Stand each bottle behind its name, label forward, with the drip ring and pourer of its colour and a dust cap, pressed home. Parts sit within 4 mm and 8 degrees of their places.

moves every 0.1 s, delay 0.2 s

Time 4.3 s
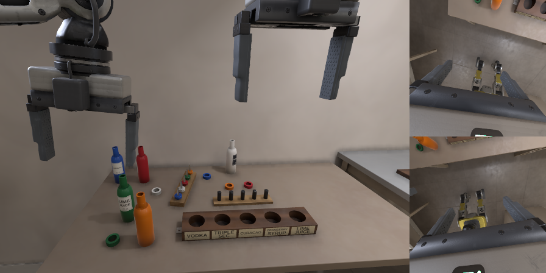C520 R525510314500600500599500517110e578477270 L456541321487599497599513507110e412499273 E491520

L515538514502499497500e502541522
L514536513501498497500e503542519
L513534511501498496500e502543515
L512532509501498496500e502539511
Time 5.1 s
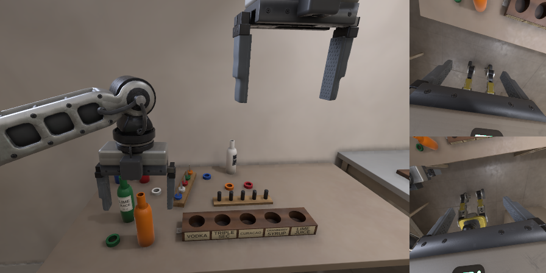C520 R525510314500600500599500517110e578477270 L467569331496600499599504512110e415533287 E491520

L503512503500498498500e501515502
L502507502500499499500e501509500
hold
hold
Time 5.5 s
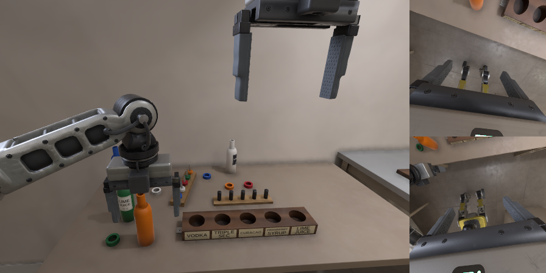C520 R525510314500600500599500517110e578477270 L469576332500600500599500517110e415540288 E491520

hold
L495501511503498501500e499492499
L489503525506496501460e498489499
L482503540510493502460
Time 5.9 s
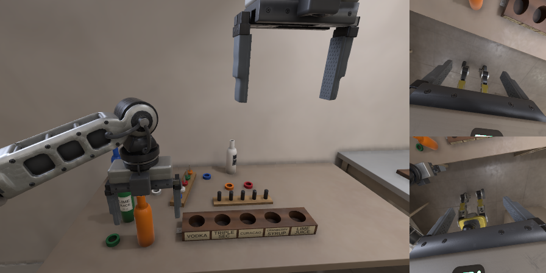C520 R525510314500600500599500517110e578477270 L468576334499600502598500518110e415538288 E491520

L478504550513491503460
L475506555515491504478
L474505557516491505500
L474509555515491505500
